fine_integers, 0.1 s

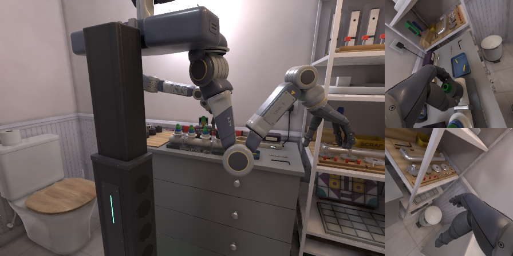R 210 -566 188, 0 1 -100, 50 -87 -1, 96, tips 15 -12 123, 21 106 124, 4 106 125, -13 107 122, -28 104 102. L 444 -124 119, 0 0 -100, -42 91 0, 44, tips 22 -17 124, 23 -77 125, 4 -75 125, -10 -41 58, -21 -40 53. Base. Camera -524 -485 388, 85 47 -24, 48 -88 -1
20968,-56558,18757,-30259,-8125,-8,9600,1495,-1204,12306,2111,10564,12424,395,10633,12532,-1254,10668,12163,-2815,10436,10223,44404,-12379,11906,-6758,30655,6,4368,2181,-1749,12419,2339,-7690,12542,426,-7544,12530,-965,-4052,5797,-2130,-4045,5259,0,0,0

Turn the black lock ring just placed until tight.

20864,-56614,18765,-30269,-8121,-2,9600,1492,-1201,12307,2112,10562,12425,393,10631,12533,-1256,10666,12164,-2816,10434,10224,44366,-12373,11950,-2512,31290,38,2704,1151,-3527,12024,2269,-6566,12374,600,-6575,12248,-979,-4059,5781,-2128,-4143,5087,-31,18,-1
